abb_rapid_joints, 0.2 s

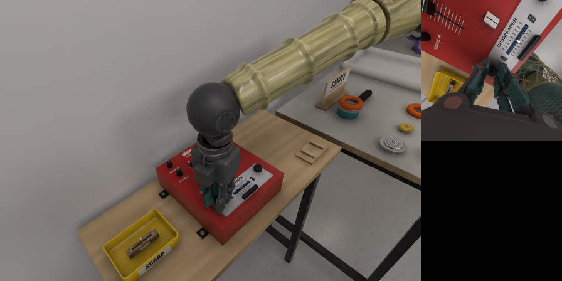R joints 127 34 73 127 -62 -76 -30, 507 -15 98, 0 1 -100, -91 -42 -1, 20. Torso joints 410. Camera 208 162 564, 66 -38 -65, -54 -84 -6
MoveAbsJ [127.2,34.3,73.3,127.3,-62.2,-76.2,-29.7], vmax, fine, tool0;
g_MoveTo 20.3;
Set_torso [409.9];

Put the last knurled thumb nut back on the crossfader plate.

MoveAbsJ [131.2,33.2,68.9,127.5,-60.1,-73.6,-4.0], vmax, fine, tool0;
g_MoveTo 8.9;
